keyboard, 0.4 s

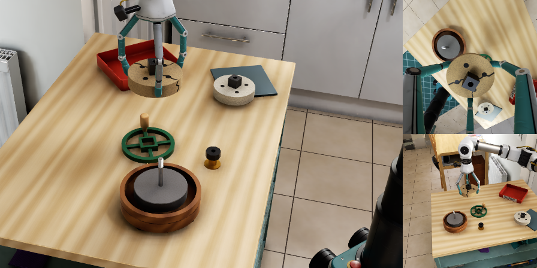R -69 675 1084, -1 100 -1, -19 0 98, 107, tips 0 -58 199, 51 31 200, -54 32 200. Base. Camera 932, 3 60 80, 100 -4 0

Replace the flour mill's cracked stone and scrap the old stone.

> a16 f31 w108 e2 x15
